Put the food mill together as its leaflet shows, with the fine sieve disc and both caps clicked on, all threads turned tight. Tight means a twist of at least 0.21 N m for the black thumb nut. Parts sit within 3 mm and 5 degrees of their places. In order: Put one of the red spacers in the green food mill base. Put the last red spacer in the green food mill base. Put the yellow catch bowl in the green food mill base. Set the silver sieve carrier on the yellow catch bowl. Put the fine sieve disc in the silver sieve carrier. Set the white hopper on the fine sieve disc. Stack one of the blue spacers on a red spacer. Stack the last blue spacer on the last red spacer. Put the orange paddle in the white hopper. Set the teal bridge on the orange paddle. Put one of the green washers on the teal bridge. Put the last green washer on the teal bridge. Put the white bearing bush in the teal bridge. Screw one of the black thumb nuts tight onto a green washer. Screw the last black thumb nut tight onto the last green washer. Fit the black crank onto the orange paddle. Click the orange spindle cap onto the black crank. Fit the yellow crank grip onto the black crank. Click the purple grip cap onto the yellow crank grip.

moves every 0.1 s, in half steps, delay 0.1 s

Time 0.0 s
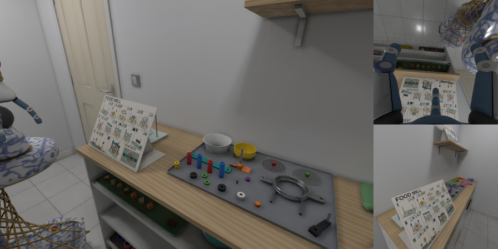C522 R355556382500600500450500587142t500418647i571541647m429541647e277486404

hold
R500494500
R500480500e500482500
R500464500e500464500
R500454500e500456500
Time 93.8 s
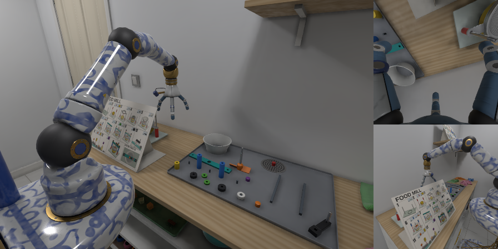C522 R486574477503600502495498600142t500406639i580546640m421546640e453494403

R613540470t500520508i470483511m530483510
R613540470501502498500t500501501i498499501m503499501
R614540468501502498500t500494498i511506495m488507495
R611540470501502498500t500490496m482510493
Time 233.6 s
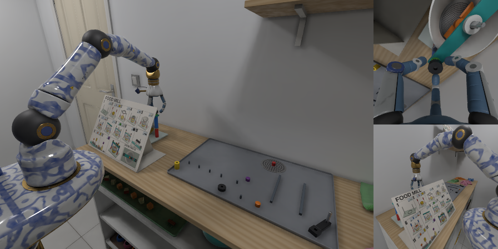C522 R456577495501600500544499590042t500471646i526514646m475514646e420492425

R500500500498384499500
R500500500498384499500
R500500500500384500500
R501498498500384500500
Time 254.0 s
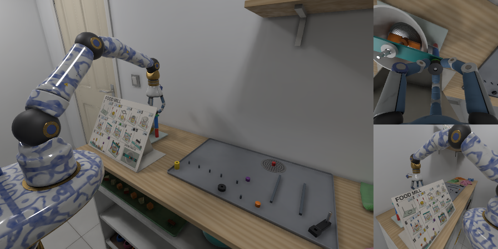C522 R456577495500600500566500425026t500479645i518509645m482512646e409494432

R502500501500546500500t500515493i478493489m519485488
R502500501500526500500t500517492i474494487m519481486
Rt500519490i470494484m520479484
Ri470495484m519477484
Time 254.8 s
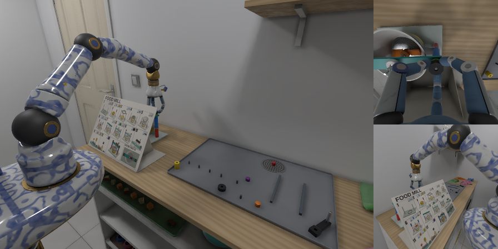C522 R456578495500600500538500408025t500480645i520506645m485514645e408495433

Rt500505498i491499497m505494497
Rt500499500i501500500m500501500
Rt500499500i501501500m499500500
Rt500499500i501501500m499500500
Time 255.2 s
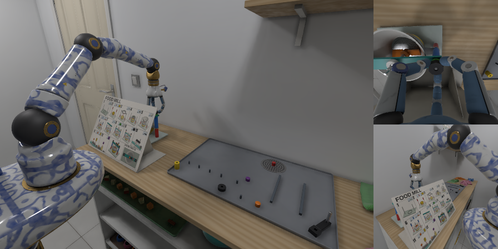C522 R456578495500600500538500408027t500479645i521506645m484515645e408495433

Rt500498500i502502500m499500500
R500500500t500495500i504504501m495501500
Rt500493500i504505501m492500500
Rt500495501i503506501
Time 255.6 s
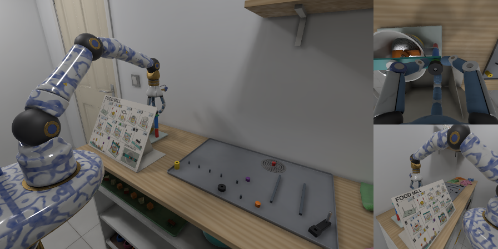C522 R456577495500600500538500407033t500475645i523508645m481516646e408495433

Rm496499501
Ri501503501
hold
Ri500502500
Ri500501500
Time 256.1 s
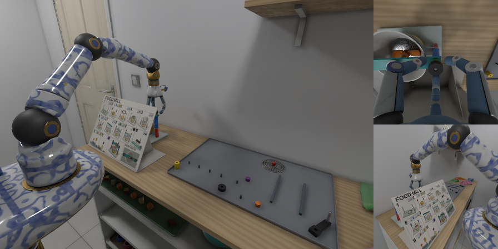C522 R456578495500600500538500407043t500470646i526515646m475515647e408495433

Rm499500500
R500496500
R501486498
R503470497
R512456483
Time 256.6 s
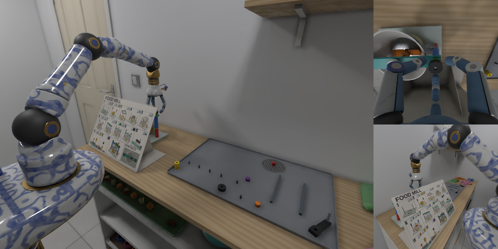C522 R456576495500600500538500407044t500470646i526515646m474515647e408494433

R524452464500502500500t500499500
R536472447500512500500
R546504435500520500500
R558524420500524500500
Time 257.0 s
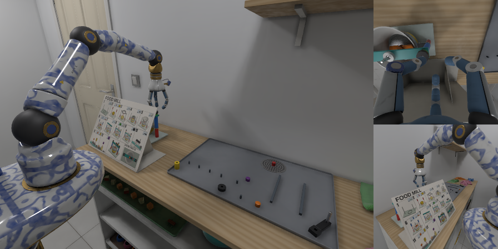C522 R462568486500600501532500405044t500470646i526515646m474515647e409490428

R568532409500524500500
R570536403500522500500
R570536401498522499500
R570536401498522499500
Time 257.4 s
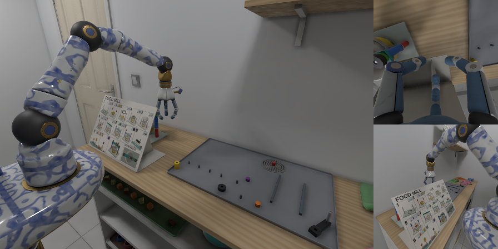C522 R477576466500600501515501401044t500470646i526515646m474515647e413486422

R570536403500524500500
R572536402500524500500
R570534401498522499500
R570534403498522499500
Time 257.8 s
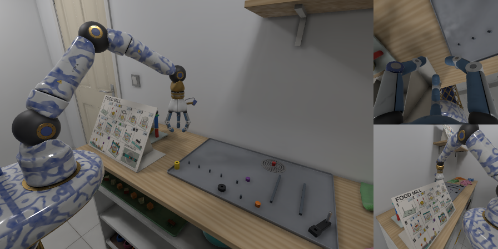C522 R492584444500600501497501400044t500470646i526515646m474515647e422487418

R570536401498524499500
R572536402501524498500
R570536401501524498500
R570536403500522500500
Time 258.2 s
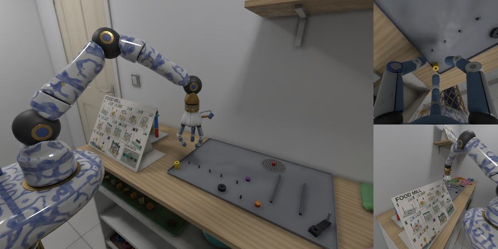C522 R507592423500600500479500402044t500470646i526515646m474515647e434492414

R570536403498522499500
R570536401499524497500
R570536403501524498500
R563532411501520498500
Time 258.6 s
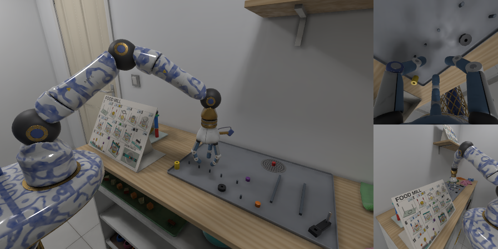C522 R523600401499600500462500407044t500470646i526515646m474515647e448501407

R555528423501518498500
R539518445499512497500
R523512470499506497500
R511506487499504497500
